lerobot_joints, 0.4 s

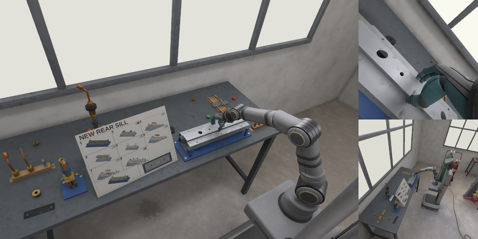R joints -27 22 -20 98 2 25 10, 573 90 101, 0 0 -100, 100 0 0, 39, tips 12 14 105, 19 66 105, 5 66 105. Torso joints 455. Base. Camera -88 748 960, 63 -39 -67, -48 -88 7
{"j1.pos": -27.5, "j2.pos": 21.9, "j3.pos": -20.2, "j4.pos": 97.8, "j5.pos": 1.8, "j6.pos": 24.9, "j7.pos": 10.0, "grip.pos": 49, "thumb_x.pos": 12.4, "thumb_y.pos": 14.1, "thumb_z.pos": 104.6, "index_x.pos": 18.9, "index_y.pos": 66.1, "index_z.pos": 105.3, "middle_x.pos": 4.9, "middle_y.pos": 66.0, "middle_z.pos": 105.1, "t1.pos": 454.8, "forward.pos": 0.0, "left.pos": 0.0, "turn_left.pos": 0.0}

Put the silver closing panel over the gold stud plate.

{"j1.pos": -27.7, "j2.pos": 22.1, "j3.pos": -20.3, "j4.pos": 97.9, "j5.pos": 1.7, "j6.pos": 24.6, "j7.pos": 10.4, "grip.pos": 30, "thumb_x.pos": 16.2, "thumb_y.pos": 53.2, "thumb_z.pos": 89.5, "index_x.pos": 17.7, "index_y.pos": 46.5, "index_z.pos": 101.0, "middle_x.pos": 4.7, "middle_y.pos": 44.4, "middle_z.pos": 97.6, "t1.pos": 455.1, "forward.pos": 0.0, "left.pos": 0.1, "turn_left.pos": 0.0}
